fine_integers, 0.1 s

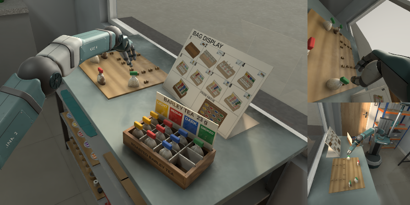R 762 -445 136, 15 -34 -93, 93 -27 25, 26, tips 15 27 124, 21 67 125, 5 68 125. Base. Camera -271 -314 642, 80 -19 -57, -20 -98 5
76217,-44487,13623,22487,16166,-1049,2580,1489,2651,12412,2109,6697,12537,452,6766,12490,0,0,0

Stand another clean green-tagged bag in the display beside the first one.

75348,-43658,13217,22341,16210,-1074,2589,1504,2646,12414,2107,6702,12536,450,6759,12493,13,0,4
